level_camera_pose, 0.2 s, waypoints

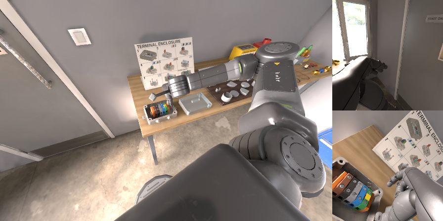R 16 444 447, 10 98 16, -37 -11 92, 42, tips 15 8 124, 15 86 126, 6 45 69, -10 41 61, -22 40 55. L -535 105 -60, -32 66 68, 94 33 12, 96, tips 15 12 123, 21 -106 124, 4 -106 125, -13 -107 122, -28 -104 102. Base. Head -32 50. Camera 553, 0 78 63, 100 -1 0
R504611362510598516463489592042t500500500i500500500m500500500r500500500l500500500 L366526235468566568594533512096t500500500i500500500m500500500r500500500l500500500 B500500500 E500500

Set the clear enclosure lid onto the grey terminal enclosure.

R511603364501600509463492593042t500499500i500499500m500500504r500499505l500499504 L367526235468566567594533512096 E504499
